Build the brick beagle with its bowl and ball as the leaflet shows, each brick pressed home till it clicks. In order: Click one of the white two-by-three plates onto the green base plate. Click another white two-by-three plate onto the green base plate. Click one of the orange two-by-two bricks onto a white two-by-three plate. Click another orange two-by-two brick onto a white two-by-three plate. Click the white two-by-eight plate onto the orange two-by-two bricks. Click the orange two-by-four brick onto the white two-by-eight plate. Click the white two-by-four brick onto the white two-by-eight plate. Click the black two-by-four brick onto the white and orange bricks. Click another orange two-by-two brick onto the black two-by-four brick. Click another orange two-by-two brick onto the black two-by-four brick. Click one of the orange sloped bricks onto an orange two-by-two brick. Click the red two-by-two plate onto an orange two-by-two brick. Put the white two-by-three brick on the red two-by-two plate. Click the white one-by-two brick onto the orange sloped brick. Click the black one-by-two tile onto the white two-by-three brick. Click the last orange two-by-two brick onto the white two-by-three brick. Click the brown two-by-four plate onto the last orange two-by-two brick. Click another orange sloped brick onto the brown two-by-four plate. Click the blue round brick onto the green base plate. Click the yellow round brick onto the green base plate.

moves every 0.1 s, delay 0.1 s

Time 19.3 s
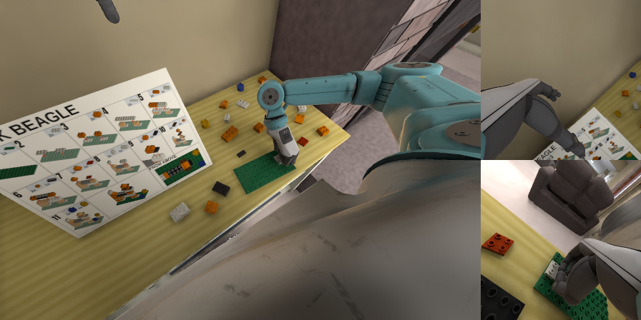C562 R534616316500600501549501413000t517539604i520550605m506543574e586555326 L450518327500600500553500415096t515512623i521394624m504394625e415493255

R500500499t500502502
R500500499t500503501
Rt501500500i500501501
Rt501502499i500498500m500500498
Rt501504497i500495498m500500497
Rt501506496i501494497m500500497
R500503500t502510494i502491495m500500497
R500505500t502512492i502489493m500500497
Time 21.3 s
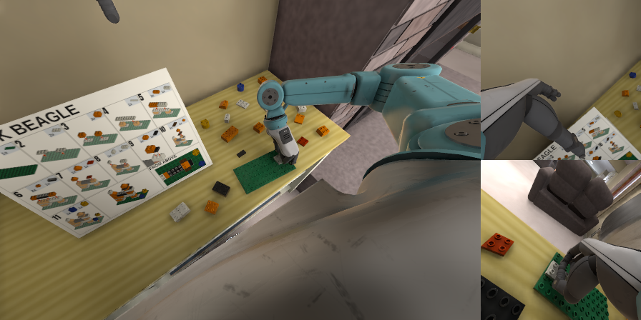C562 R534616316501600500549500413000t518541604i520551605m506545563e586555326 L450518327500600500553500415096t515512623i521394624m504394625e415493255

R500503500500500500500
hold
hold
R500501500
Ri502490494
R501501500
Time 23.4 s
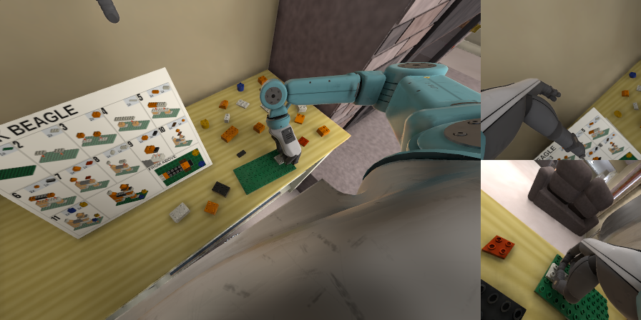C562 R535616315500600500549500413000t518541605i520551606m506544565e587554325 L450518327500600500553500415096t515512623i521394624m504394625e415492255

hold
R499502500t501507497i501495497
R499498499t500497501i499506500m500500502
R499493499t498483502i497520501m500499507
R499486499500501500500t498477502i497521501
R498486498i497520501m500501504
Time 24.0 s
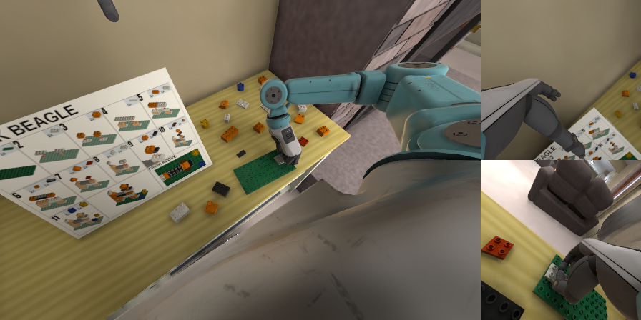C562 R535615315500600500549500413000t517537606i519558607m507544568e588554325 L450518327500600500553500415096t515512623i521394624m504394625e415492255

R498493498500501500500t500488501m500500503
R498499499t499495500
R499502500i500502500
R500502500t500499499
R500502500
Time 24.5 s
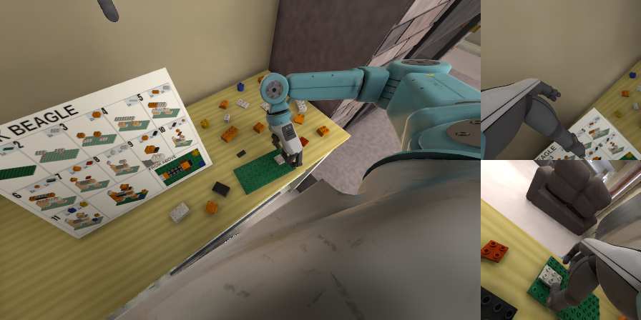C562 R534611315500600500547500412029t515517608i516577608m507543574e588553325 L450518327500600500553500415096t515512623i521394624m504394625e415492255

hold
hold
hold
R500503500499499500500t501505499i500495500
R499506501499498500500
R499509502500497500500i501495500
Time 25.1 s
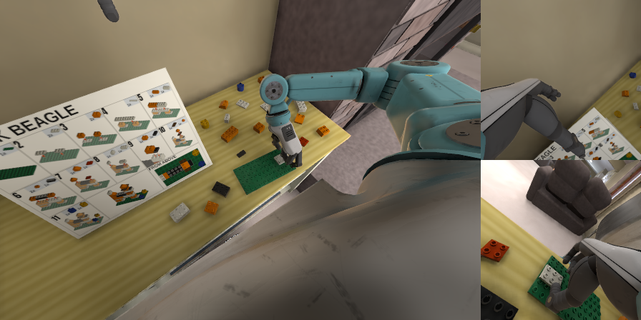C562 R534612315500600500548500412028t516517607i516577608m507543574e587553325 L450518327500600500553500415096t515512623i521394624m504394625e415492255

R499511501t501503500i501495500
R499510501i500495500
R500508501i500495500
R500506500t500502500i501495500
Rt500503500i501495500
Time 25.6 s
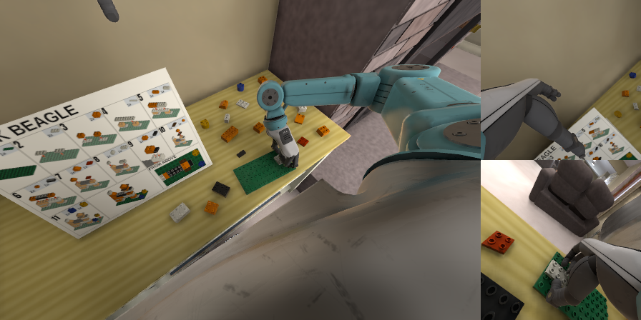C562 R534617315500600500550500413018t517523606i517568608m507543574e586556325 L450518327500600500553500415096t515512623i521394624m504394625e415492255

R500501500t500504500i500495500
Rt500503499i500497498m500500499
Rm500500498
Rt500503498i501496497m500500497
Rt500503499i501495498m500500497
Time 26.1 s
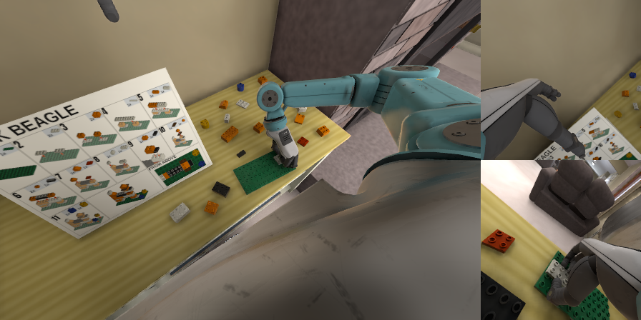C562 R534618315499600500550500413016t517525606i517567608m507543573e586556325 L450518327500600500553500415096t515512623i521394624m504394625e415492255

hold
Rt500504498i501493497m500500497
hold
Rt500505498i501492497m500500497
hold
R500500500t500506497i502491496m500501498
R500495500
R500490500t500508497i502490496
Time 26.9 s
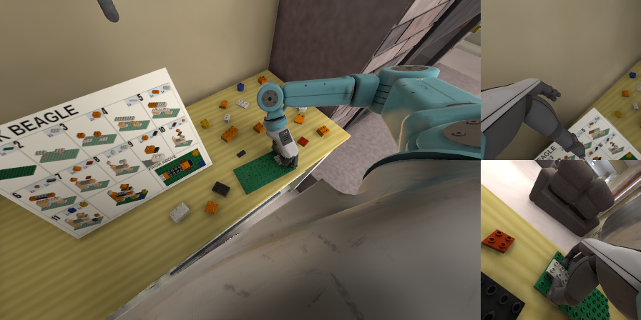C562 R534618315500600500550500413016t518525607i518567607m507544567e586556325 L450518327500600500553500415096t515512623i521394624m504394625e415492255

R501492499
R501497498500501500500t500509496i502489495m500500499
R502500498
R502500498500501500500
R501501499500501500500t500511495i501487494m500500498
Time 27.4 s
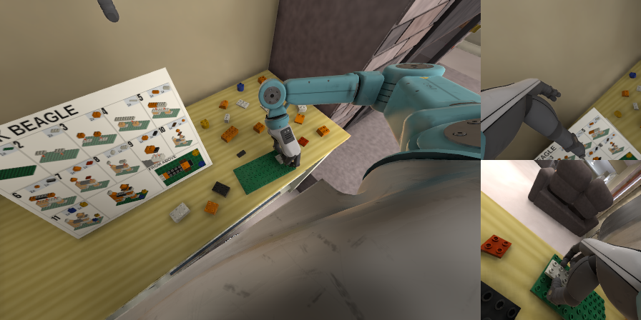C562 R535615314500600500549500413016t518525607i519567608m507544566e587555325 L450518327500600500553500415096t515512623i521394624m504394625e415492255

R500502499t500513495i501485494
hold
R500501500t500514494i503484493
R500501500
hold
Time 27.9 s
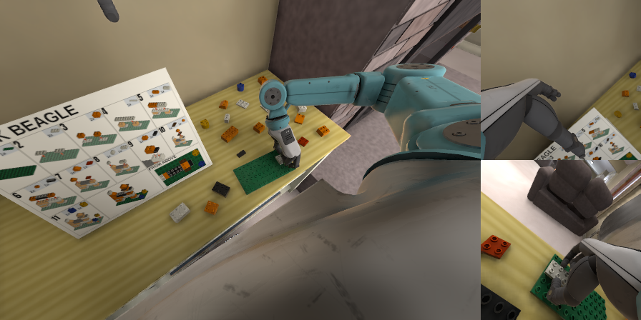C562 R535616314500600500549500413016t518525608i517566608m507544564e587555325 L450518327500600500553500415096t515512623i521394624m504394625e415492255

Rt500515493m500501499
hold
hold
R500500502
R500501503500499500500
R499502501
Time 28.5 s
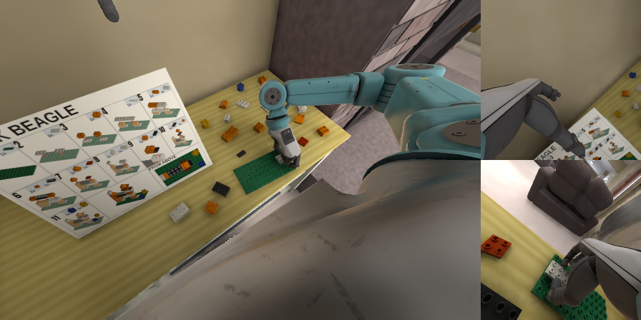C562 R535616315500600500549500413016t518525607i517566608m507545563e587555325 L450518327500600500553500415096t515512623i521394624m504394625e415492255

R499502499500499500500
R500502498
R500503497
R501503499
R501502501500499500500
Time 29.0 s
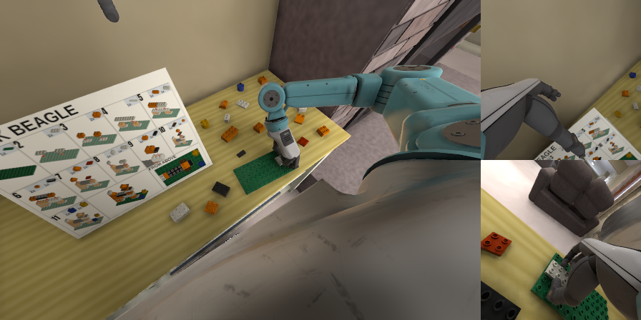C562 R534617314500600500550500413016t517525607i517566608m507545563e586556325 L450518327500600500553500415096t515512623i521394624m504394625e415492255

R500501502500500500500
R499501501500502500500
R499502500
R500503499500499500500
hold
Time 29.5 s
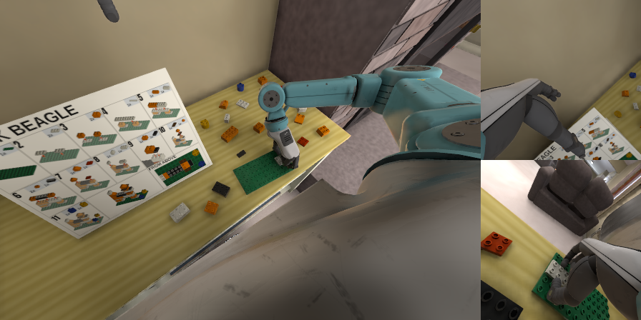C562 R534618314500600500549500413016t517525607i517567608m507545563e586556325 L450518327500600500553500415096t515512623i521394624m504394625e415492255

hold
Rt500511495i502488495
R500501499t500504499i501496499
Rt500499500i500501500
R500500500t500498500
R500497501t499497500i499503500
R499494502t499497500i499503500
Rt499499500i499504500m500499504
Rt500500499m500498507
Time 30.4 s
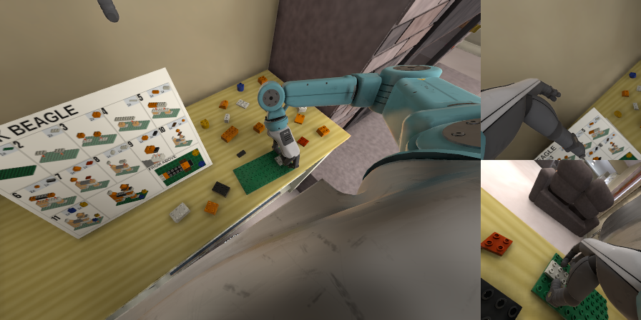C562 R534616315500600500550500413020t517522607i517569608m507545563e586555325 L450518327500600500553500415096t515512623i521394624m504394625e415492255

R500500500t500501499m500498507
Ri500500499m500500506
Rt500503500i501496500m500500505
R500499500t501505500i501495500
Rt500505500i500495500
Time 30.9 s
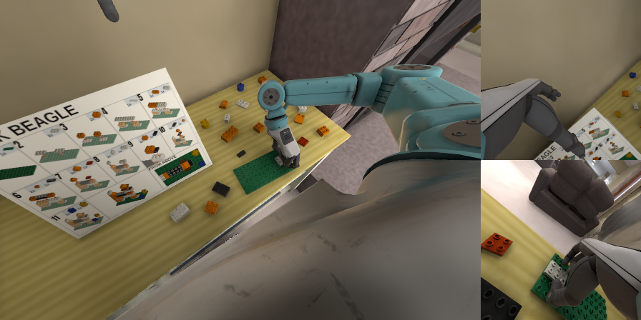C562 R534616315500600500550500413019t517523606i517571608m507544572e586555325 L450518327500600500553500415096t515512623i521394624m504394625e415492255

Ri500494500
Rt500502500i501495500
R500501500i501495500
Rt501502500i501495500
R500502500t500503500i500495500
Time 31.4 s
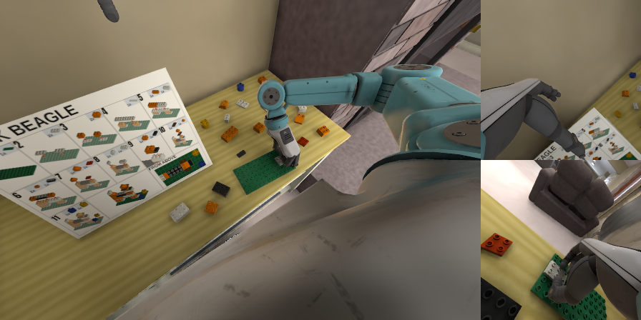C562 R534616315500600500550500413009t517528607i518562608m507543574e586555325 L450518327500600500553500415096t515512623i521394624m504394625e415492255

Rt500504500i500495500
R500503500t500504500i500495500
R500505500t500504500i501495501
R500509500t500504500i500496501
R500513500t500503500i500496500
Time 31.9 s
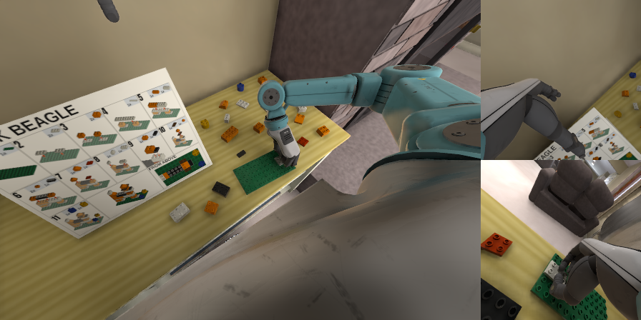C562 R534616315500600500550500413000t518534606i519554607m507543574e586556325 L450518327500600500553500415096t515512623i521394624m504394625e415493255

R500514500t500503501
R499516501t500503501i500499502
R499516501
R500514500t500501503
R501508500
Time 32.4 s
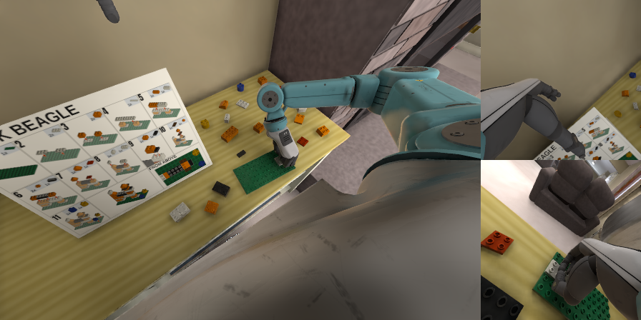C562 R534618315500600500550500413000t518539603i520550604m507543574e586556325 L450518327500600500553500415096t515512623i521394624m504394625e415493256

R501502500
R501500500t500501503
R500498499t500503502
hold
Rt501501500i500499500
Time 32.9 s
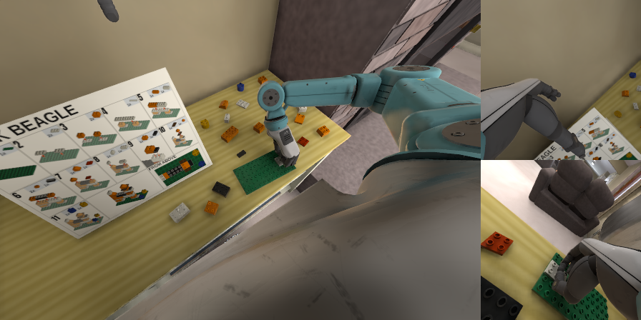C562 R534617315500600500550500413000t517539607i519551608m507543574e586556325 L450518327500600500553500415096t515512623i521394624m504394625e415492255

Rt501503498i501497498m500500499
Rt501505497i501495497m500500497
R500499500t501506497i501495497m500500498
R500494500t500498500i499502499
R501489500t498487501i498517501m500500501
R501487500t498478501i497525501m500500502
R500488500t498480501i497521500e501492502
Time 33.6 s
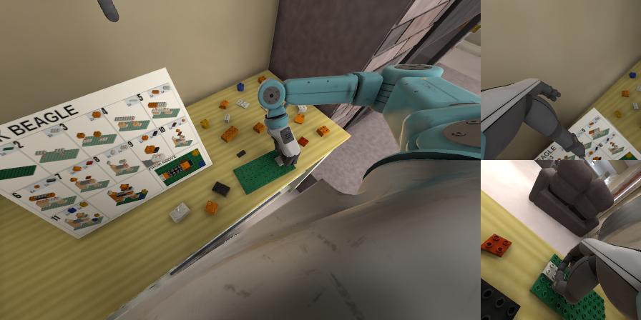C562 R534614315500600500550500413000t517537607i519555607m507543572e587555325 L450518327500600500553500415096t515512623i521394624m504394625e415492255

Rt499487501i498513499
R500498500t500494499
Rt500497499
Rt501499499
B500499501
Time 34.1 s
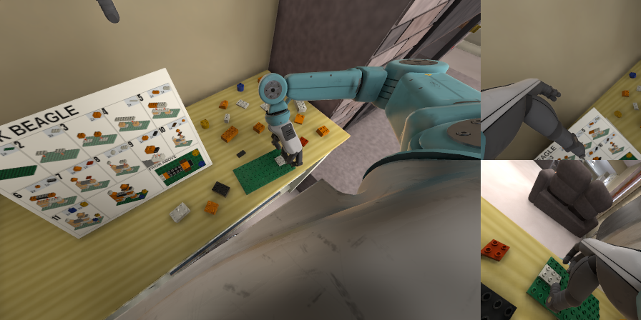C562 R534611315500600500550500413029t515516607i516578607m507543574e587553326 L450518327500600500553500415096t515512623i521394624m504394625e415493255

B500493511
B500483528
B500474544
B500468553
B499468552
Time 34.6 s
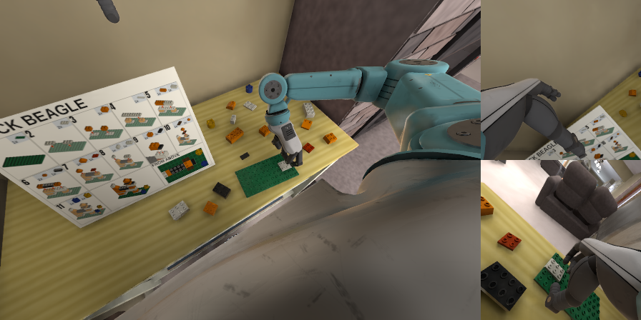C562 R534611315500600500550500413029t516516607i516578607m507543574e588553323 L450518327500600500553500415096t515512623i521394624m504394625e415493256

B499474543
B500484527
hold
hold
hold
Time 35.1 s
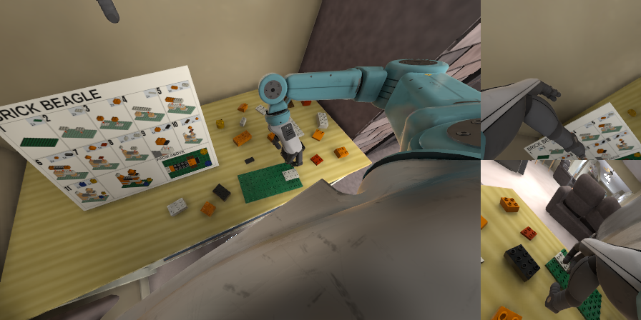C562 R534611315500600500550500413029t516516607i516578607m507543574e587553326 L450518327500600500553500415096t515512623i521394624m504394625e415493255

hold
hold
hold
R499500503500502500500
R498500508500505500500
R496499517500510500500
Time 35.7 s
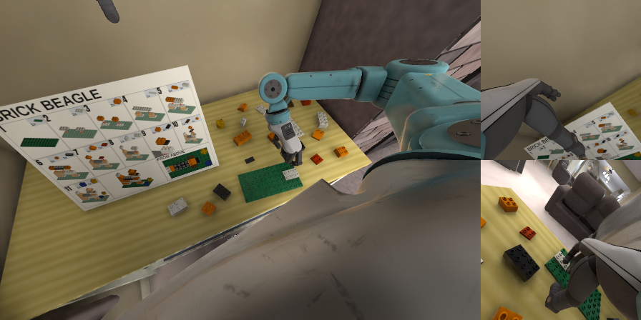C562 R534611316500600500548500412029t516516607i516578607m507543574e587553326 L450518327500600500553500415096t515512623i521394624m504394625e415493255

R495499525500515500500
R493499533500521500500
R491499539500525500500
R490499542500527500500
R490498543501527500500
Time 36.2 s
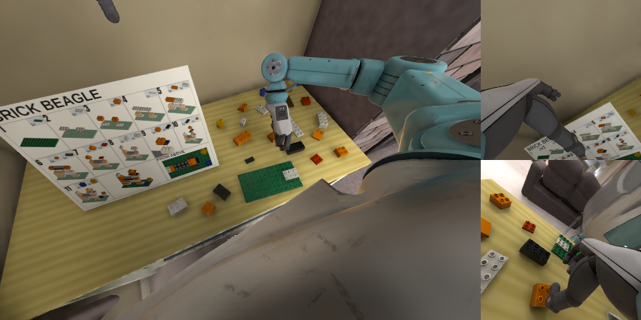C562 R530611332500600499514499401029t516516607i516578607m507543574e585552327 L450518327500600500553500415096t515512623i521394624m504394625e415493255

R490499543501527500500
R490500543500527500500
R490501543500527500500
R490501543501527500500e483498507
R491502542501526500500e482497507
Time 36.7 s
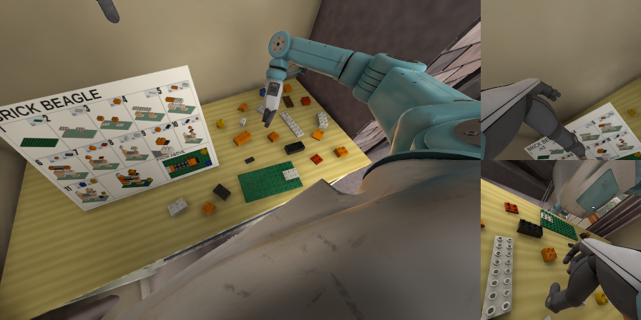C562 R525611356500600499464499407029t516516607i516578607m507543574e578553330 L450518327500600500553500415096t515512623i521394624m504394625e415493255

R491502539501524500500
R492503533501521499500
R494504527501517499500
R496506518501511500500
R498507510501506500500
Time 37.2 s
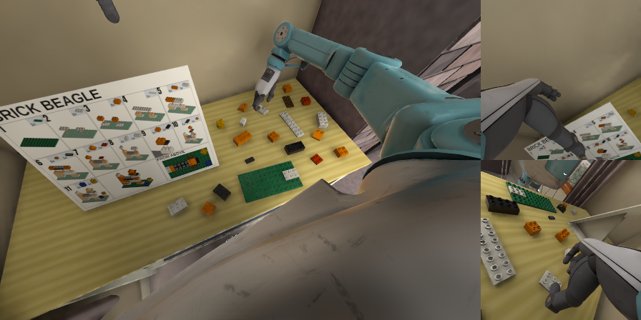C562 R521612373500600499431499428029t516516607i516578607m507543574e567553333 L450518327500600500553500415096t515512623i521394624m504394625e415493255

R499506504
R499504501
R500503500
hold
hold
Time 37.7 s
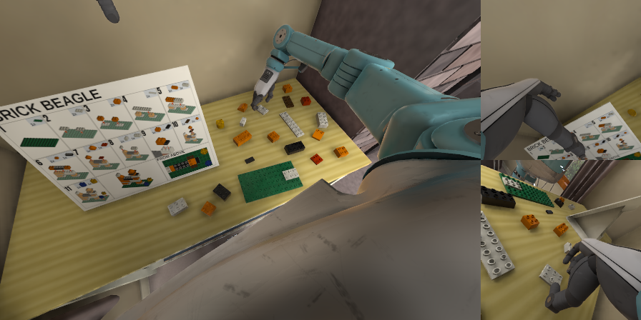C562 R520615375500600500429500430029t516516607i516578607m507543574e564553333 L450518327500600500553500415096t515512623i521394624m504394625e415493255

hold
R500507501t500501500i500499500
R501515501t500504499i500497499m500500499
R501515501t500501500i500499500m499500500
R500511500t500503499i500497500m500500499
R500508500t500499500i500500501m500500501
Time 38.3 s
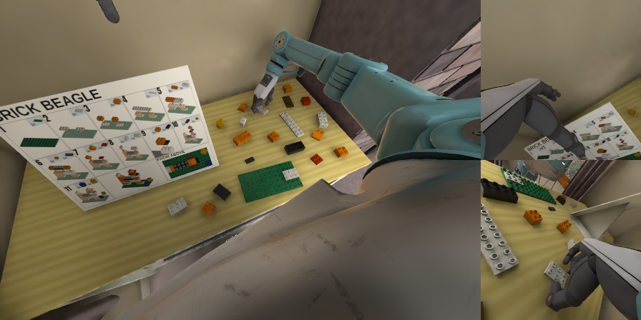C562 R521619375500600500429500430026t516519607i516576607m506543573e562555333 L450518327500600500553500415096t515512623i521394624m504394625e415493255

R500506500t500499500
Rt500499500
R500502500
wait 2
Rt500504500i500495500
hold
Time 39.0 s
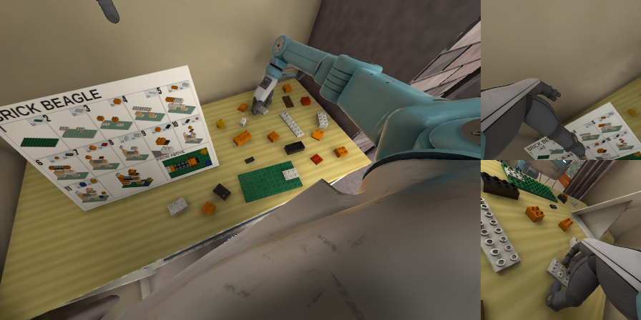C562 R520621376500600500429500430026t516518606i516575607m506543574e560556333 L450518327500600500553500415096t515512623i521394624m504394625e415493255

Rt501504500
Ri501496501
Rt501502500i501496501
Rt500500501i500496501
Rt499496500i500496500
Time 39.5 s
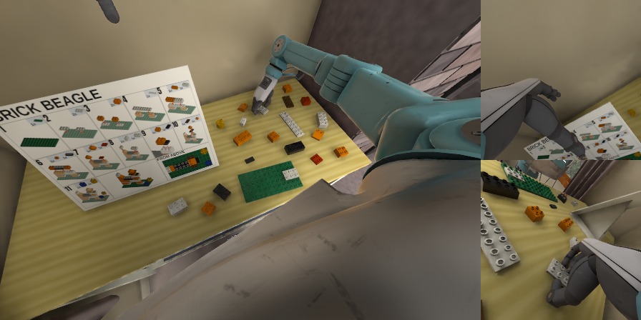C562 R520621376500600500429500430018t517523606i518568607m506543574e560556333 L450518327500600500553500415096t515512623i521394624m504394625e415493255

R501501500t500501500i500499500
Rt501508498i501494498m500500498
Rt501514496i502490495m500500497
Rt501514495i502488494m500500497
Rt501515495i502486494m500500497
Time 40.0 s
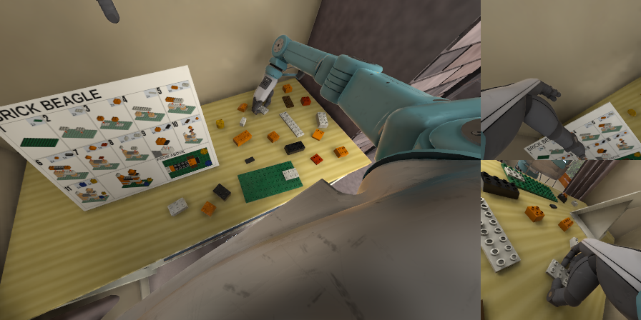C562 R520621376500600500429500430016t517524606i518566607m506543573e560556333 L450518327500600500553500415096t515512623i521394624m504394625e415493255

Rm500500497
Rm500500497
Rm500500497
hold
R500499499i503485493m500500497
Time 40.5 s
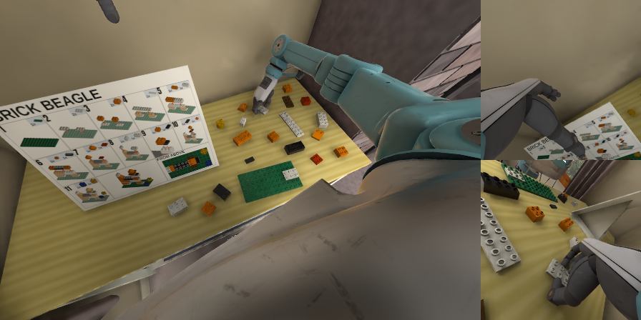C562 R521621376500600500429500430016t517525607i517567608m506544567e561556333 L450518327500600500553500415096t515512623i521394624m504394625e415493255

R500496499
R500491498500499501500m500500497
R499484495500498501500
R499482486500494500500
R498483471500489500500m500501499
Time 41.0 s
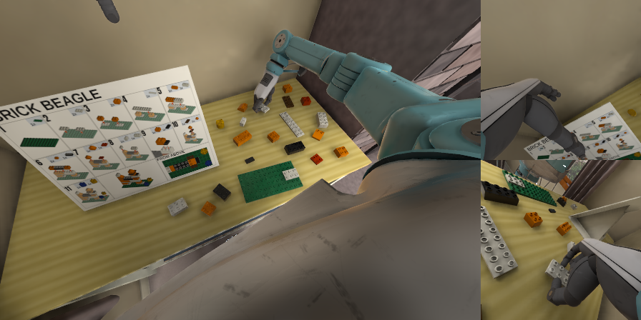C562 R520615372500600500432500427015t517525607i518566608m506544564e567555333 L450518327500600500553500415096t515512623i521394624m504394625e415493255

R498486457500484500500e532495493
R498489447500480500500e530495492
R497492441499477500500e524497492
R497494438499476500500
R497497438499476500500
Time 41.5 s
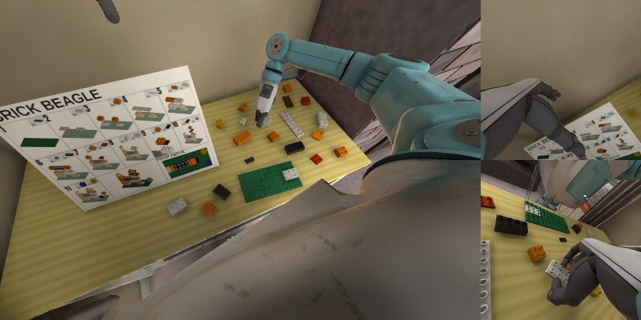C562 R519610348500600501459501409016t517525607i518566608m506544563e579553329 L450518327500600500553500415096t515512623i521394624m504394625e415493255

R497499438499476500500
R497501438499476500500
R496501438499476500500
R496502441499477500500
R497502446499480500500e487509502
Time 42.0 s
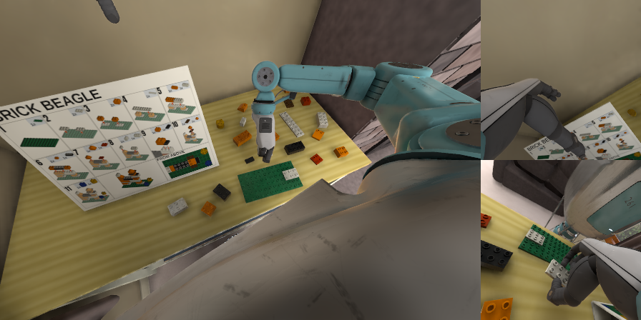C562 R517610312500600501507501400016t517525607i518566608m506544563e581557327 L450518327500600500553500415096t515512623i521394624m504394625e415493255

R498503454499483500500e486509502
R498504464499486500500e486510501
R498508476499490500500
R499512488499495500500
R500512495
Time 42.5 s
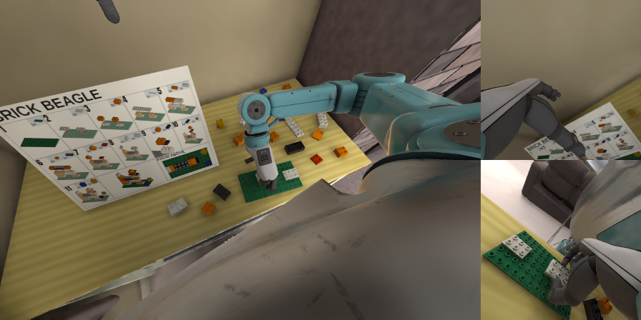C562 R516613295500600500528500404016t517525607i518566608m506544563e575561328 L450518327500600500553500415096t515512623i521394624m504394625e415493255

R500507499
R500503500
hold
R500501500
hold
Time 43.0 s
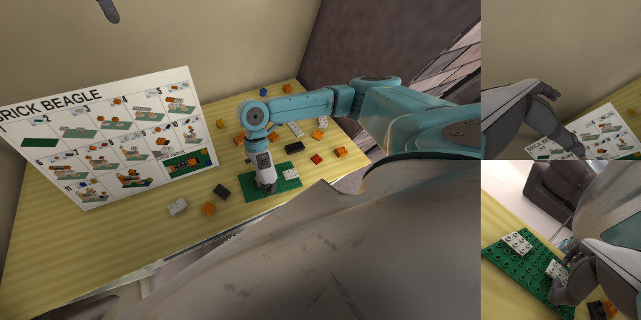C562 R516616294500600500529500404016t517525607i518566608m506544563e575563327 L450518327500600500553500415096t515512623i521394624m504394625e415493255

hold
hold
R500503502500501500500
R500506503500503500500
R499506501
R499504499
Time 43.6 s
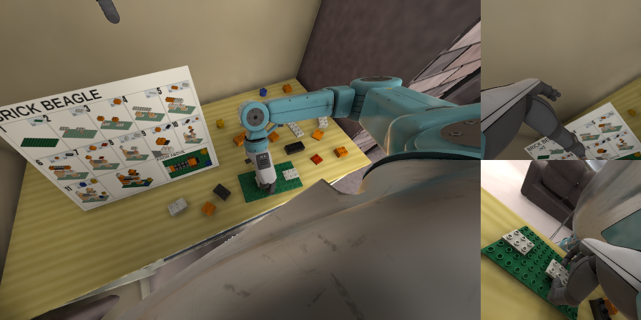C562 R516617295500600500526500403016t517525607i518566608m506544563e575563327 L450518327500600500553500415096t515512623i521394624m504394625e415493255

R499503497
R500503497
R501502499500499500500
R501501501
R500501502500501500500
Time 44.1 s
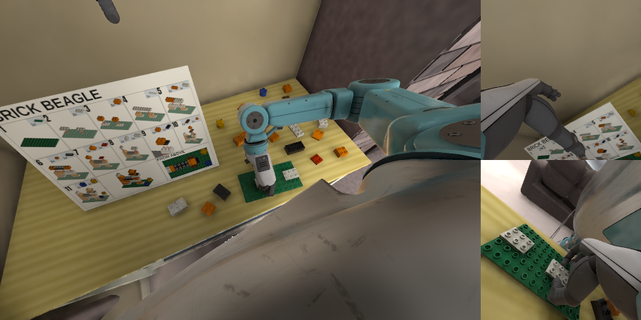C562 R516619294500600500527500404016t517525607i518566608m506544563e575564326 L450518327500600500553500415096t515512623i521394624m504394625e415493255

R499501501500502500500
R499502500500501500500
R500503500500499500500
hold
hold
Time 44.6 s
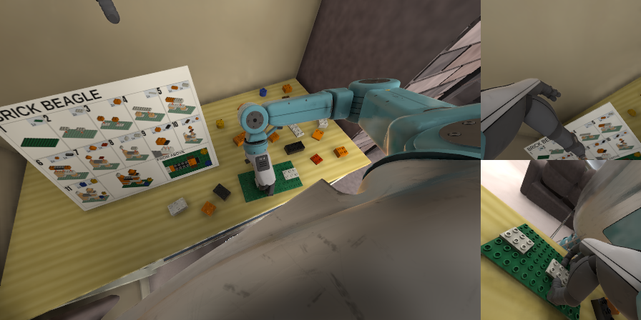C562 R516619294500600500526500404016t517525607i518567608m506544563e575564326 L450518327500600500553500415096t515512623i521394624m504394625e415493255

hold
R500502500t500507497i501493497
Rt501500500i500499500
R500500499t500499500i500501500
R500498500t500498500i500502500
R500494501t500497500i500503500
R499491502t500497500
R499494501t499499500i499503500m500499504
Rm500499507
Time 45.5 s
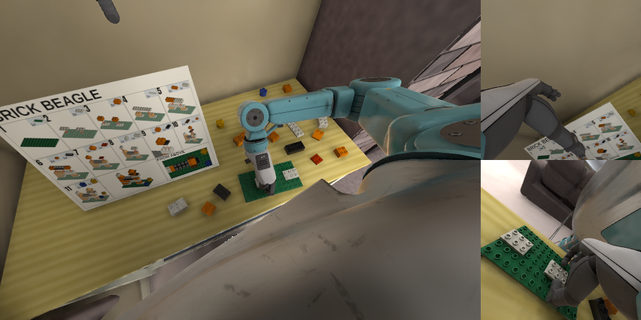C562 R516616295500600500526500404020t517522607i518570608m506544563e575563327 L450518327500600500553500415096t515512623i521394624m504394625e415493255

R500499500t499501500i499501500m500499507
Rt500501499m500500506
Rm500500504
Rm500500503
Rt501505500i501495500m500500502
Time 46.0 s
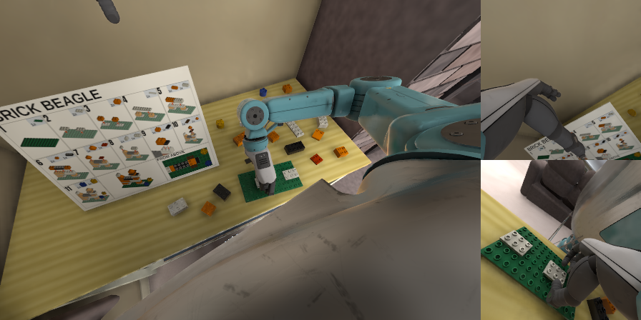C562 R516616295500600500526500404020t517522607i517571608m506543572e575563327 L450518327500600500553500415096t515512623i521394624m504394625e415493255

R500499500
Ri501495500
Rt500502500i500495500
R500501500i500495500
Rt500502500i500495500
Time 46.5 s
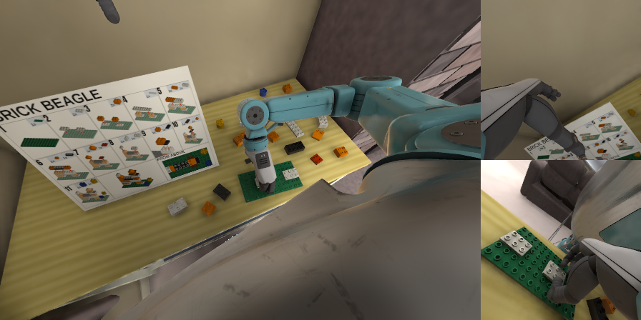C562 R516616295500600500526500404012t517527607i518564608m506543574e575563327 L450518327500600500553500415096t515512623i521394624m504394625e415493255

R500502500t500503500i500495500
Rt501504500i501495500
R500502500t501504500i501495500
R500503500t500504500i500495500
R500505500t500504500i501495500
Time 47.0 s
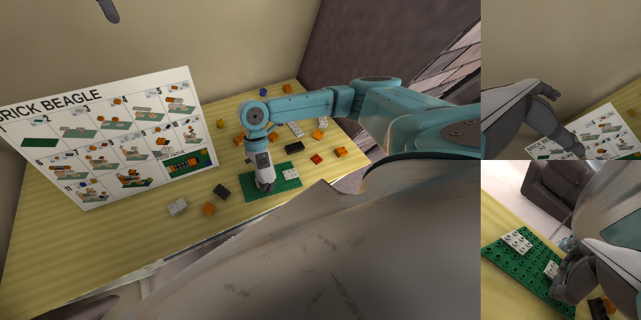C562 R516616295500600500526500404003t518532607i519557608m506543574e575563327 L450518327500600500553500415096t515512623i521394624m504394625e415493255

R500509501i501495500
R500513501t500503500
R500515500t500503501i500498501
R501515501
Rt500502502
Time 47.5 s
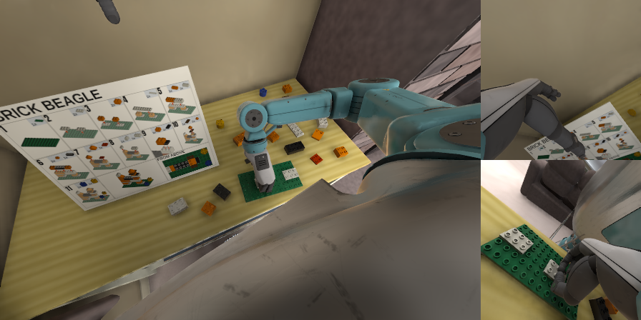C562 R516618295500600500527500404000t518537604i520550604m506543574e575564327 L450518327500600500553500415096t515512623i521394624m504394625e415493256

R501510502t500502502
R501504502
R501500502t500502502
R501498501t500503501
R501497501t500504500
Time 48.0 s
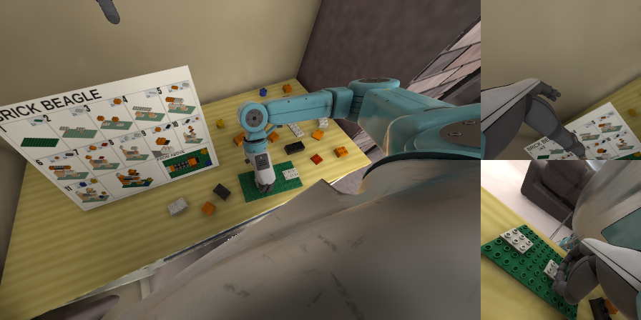C562 R516617295500600500526500404000t517539606i520551607m506543574e575564326 L450518327500600500553500415096t515512623i521394624m504394625e415493255

Rt500501499i500499499
Rt501503498i501496498m500500498
Rt501505497i501494497m500500497
Rt501506497i501494497m500500497
R500499500t501503498i500498498
